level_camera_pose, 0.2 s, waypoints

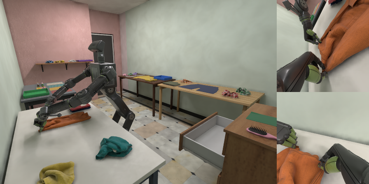R -878 572 1108, 30 86 -42, -80 -1 -60, 0, tips 17 38 125, 16 53 126, 7 44 64, -10 41 57, -21 41 51. L -800 574 964, -32 93 -17, 61 6 -79, 0, tips 15 -36 124, 16 -58 125, 6 -44 73, -9 -41 64, -22 -39 59. Base. Camera 1370, -1 27 96, 100 2 0
R281643527530586458420499440000t500500500i500500500m500500500r500500500l500500500 L300644491468593483561506421000t500500500i500500500m500500500r500500500l500500500 B500500500

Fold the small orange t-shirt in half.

R280641528530586458420499440000t504541478i509460474m500501499r499501499 L301644490469593483561506421000r500500499l500500499
